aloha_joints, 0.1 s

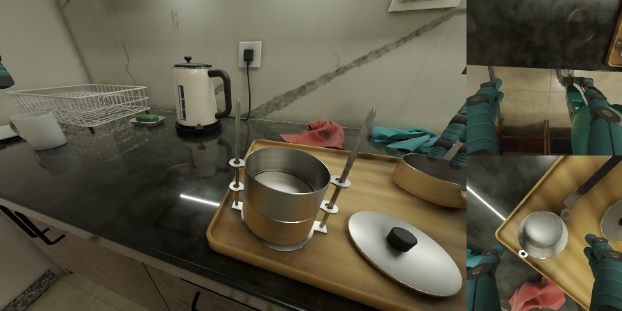R joints 85 60 -75 83 94 -85 -98, 529 -261 954, 0 0 -100, -74 67 0, 126, tips 0 -73 145, 12 72 146, -12 72 147. L joints 10 116 9 131 -63 82 -46, 275 343 1065, 0 0 -100, 0 -100 0, 126, tips 0 75 145, 12 -74 147, -12 -74 147. Torso joints 487. Base. Head 18 30. Camera 194 27 1068, 82 26 -50, 30 -95 0
[0.179, 2.020, 0.165, 2.291, -1.094, 1.434, -0.804, 1.00, 0.000, 0.075, 0.145, 0.012, -0.074, 0.147, -0.012, -0.074, 0.147, 1.490, 1.047, -1.307, 1.441, 1.635, -1.483, -1.704, 1.00, 0.000, -0.073, 0.145, 0.012, 0.072, 0.146, -0.012, 0.072, 0.147, 0.487, 0.000, 0.000, 0.000, 0.308, 0.528]

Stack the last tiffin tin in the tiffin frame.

[0.180, 2.019, 0.165, 2.291, -1.094, 1.435, -0.803, 1.00, 0.000, 0.075, 0.145, 0.012, -0.074, 0.147, -0.012, -0.074, 0.147, 1.435, 1.020, -1.319, 1.419, 1.597, -1.433, -1.724, 1.00, 0.000, -0.074, 0.145, 0.012, 0.072, 0.147, -0.012, 0.072, 0.147, 0.487, 0.000, 0.000, 0.000, 0.308, 0.528]
